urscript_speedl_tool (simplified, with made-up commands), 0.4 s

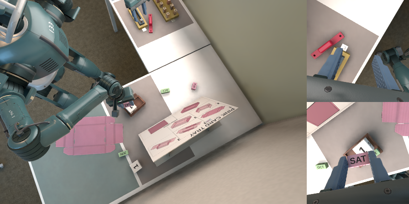R -112 858 215, 19 98 -10, -96 17 -24, 38. L -59 863 708, 16 97 -18, -73 -1 -68, 55. Base. Camera 1038, 1 97 26, 100 -1 0

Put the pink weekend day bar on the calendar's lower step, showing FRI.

right: speedl(in_tool([-0.112, -0.013, 0.064, -0.14, 0.45, -0.55]), a=5)
right: rq_move(181)
left: speedl(in_tool([0.000, 0.000, 0.000, 0.00, 0.00, 0.00]), a=5)
left: rq_move(127)
set_base([0.000, 0.000, 0.000])
